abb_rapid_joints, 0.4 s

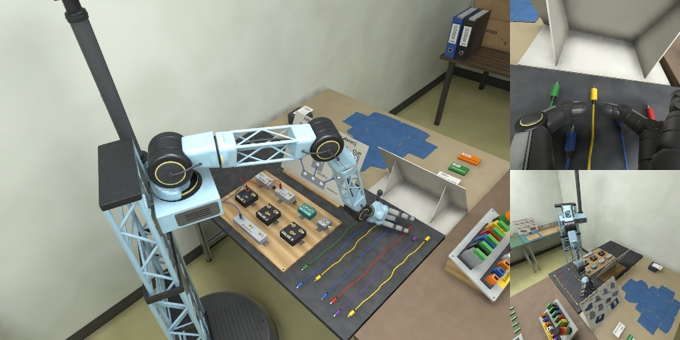R joints 7 91 5 73 -24 -34 82, 928 7 21, 74 19 -64, 36 -92 14, 17, tips 0 -21 158, 30 124 157, 0 19 160, -30 121 160. Torso joints 843. Camera 99 -960 1393, 17 74 -66, 94 -32 -11
MoveAbsJ [7.1,91.1,4.5,73.4,-24.1,-34.2,81.8], vmax, fine, tool0;
g_MoveTo 16.8;
Set_thumb [0.0,-21.5,157.8];
Set_index [30.3,124.3,157.2];
Set_middle [0.0,18.6,159.9];
Set_ring [-30.3,121.0,160.3];
Set_torso [842.9];

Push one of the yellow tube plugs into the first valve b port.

MoveAbsJ [7.1,91.7,4.9,71.6,-24.4,-32.9,82.1], vmax, fine, tool0;
g_MoveTo 17.4;
Set_thumb [0.0,-21.6,158.1];
Set_index [30.3,124.8,157.6];
Set_middle [0.0,18.8,160.0];
Set_ring [-30.3,125.5,155.9];
